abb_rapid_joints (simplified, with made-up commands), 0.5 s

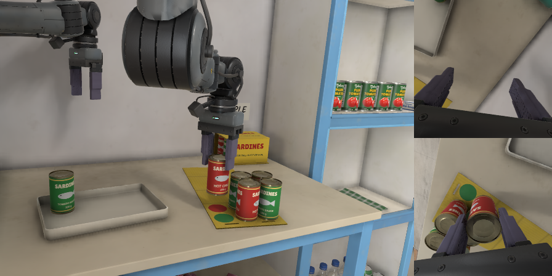R joints -5 3 -34 95 33 -89 -10, 346 -83 129, 0 0 -100, -20 98 0, 52. L joints -33 2 7 135 24 -103 -29, 228 318 251, 0 0 -100, 0 100 0, 94. Torso joints 711. Base. Camera -255 -583 361, 73 65 -22, 68 -73 6
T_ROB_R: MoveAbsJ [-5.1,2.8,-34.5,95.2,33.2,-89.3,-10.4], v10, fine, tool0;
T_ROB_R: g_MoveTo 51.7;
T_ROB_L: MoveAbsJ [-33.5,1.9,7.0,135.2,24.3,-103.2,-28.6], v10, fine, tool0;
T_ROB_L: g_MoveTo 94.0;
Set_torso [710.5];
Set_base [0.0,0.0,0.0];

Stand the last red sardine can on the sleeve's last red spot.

T_ROB_R: MoveAbsJ [-4.7,-2.5,-28.8,85.2,29.6,-81.2,-12.4], v100, fine, tool0;
T_ROB_R: g_MoveTo 41.8;
